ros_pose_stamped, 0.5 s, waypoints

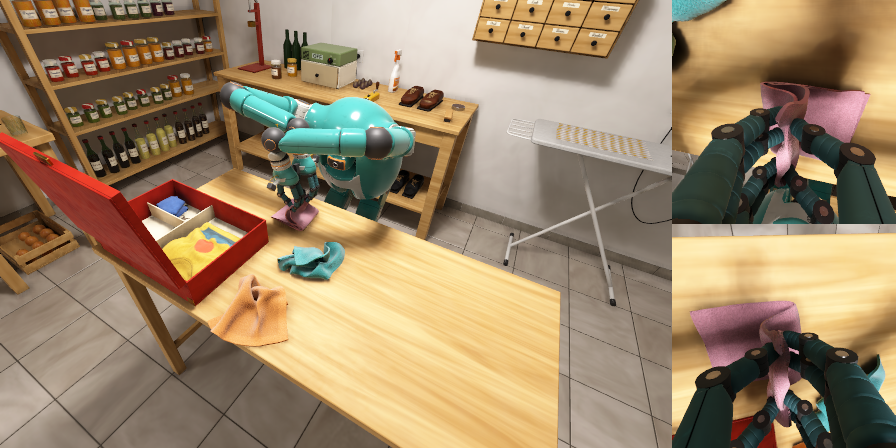R 432 38 79, 8 20 -98, 0 98 20, 0, tips 0 -12 145, 12 5 148, -12 6 147. L 508 34 84, -9 21 -97, -2 -98 -21, 2, tips 0 14 145, 12 -5 149, -12 -5 147. Base. Camera 1201 568 714, -69 -37 -63, -50 86 5
right_pose: {position: {x: 0.4319, y: 0.0380, z: 0.0787}, orientation: {x: 0.003, y: 0.994, z: 0.103, w: 0.041}}
right_gripper: {position: 0.0000}
right_thumb: {thumb_x: 0.0000, thumb_y: -0.0119, thumb_z: 0.1451}
right_index: {index_x: 0.0115, index_y: 0.0048, index_z: 0.1477}
right_middle: {middle_x: -0.0115, middle_y: 0.0057, middle_z: 0.1472}
left_pose: {position: {x: 0.5076, y: 0.0337, z: 0.0841}, orientation: {x: -0.994, y: 0.005, z: 0.045, w: 0.104}}
left_gripper: {position: 0.0019}
left_thumb: {thumb_x: 0.0000, thumb_y: 0.0139, thumb_z: 0.1451}
left_index: {index_x: 0.0115, index_y: -0.0051, index_z: 0.1486}
left_middle: {middle_x: -0.0115, middle_y: -0.0052, middle_z: 0.1475}
base: {forward: 0.0000, left: 0.0000, turn_left: 0.000}

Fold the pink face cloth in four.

right_pose: {position: {x: 0.4319, y: 0.0296, z: 0.0656}, orientation: {x: 0.002, y: 0.990, z: 0.137, w: 0.041}}
right_thumb: {thumb_x: 0.0000, thumb_y: 0.0159, thumb_z: 0.1293}
right_index: {index_x: 0.0115, index_y: -0.0185, index_z: 0.1347}
right_middle: {middle_x: -0.0115, middle_y: -0.0167, middle_z: 0.1346}
left_pose: {position: {x: 0.5081, y: 0.0226, z: 0.0715}, orientation: {x: -0.989, y: 0.008, z: 0.044, w: 0.139}}
left_gripper: {position: 0.0000}
left_thumb: {thumb_x: 0.0000, thumb_y: -0.0141, thumb_z: 0.1301}
left_index: {index_x: 0.0115, index_y: 0.0205, index_z: 0.1339}
left_middle: {middle_x: -0.0115, middle_y: 0.0166, middle_z: 0.1351}
base: {forward: -0.0001, left: 0.0001, turn_left: 0.000}
